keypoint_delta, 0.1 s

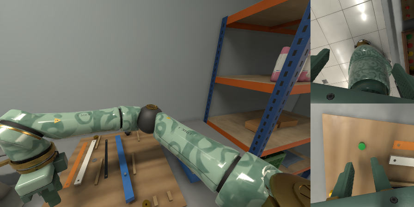R -277 337 184, 0 100 0, -59 0 81, 30. L -368 360 -223, 5 100 -5, 25 3 97, 110. Base. Head -46 20. Camera 423, 0 35 94, 100 0 0

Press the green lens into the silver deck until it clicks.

R489519494499500501498500500 L500500500 B500500500
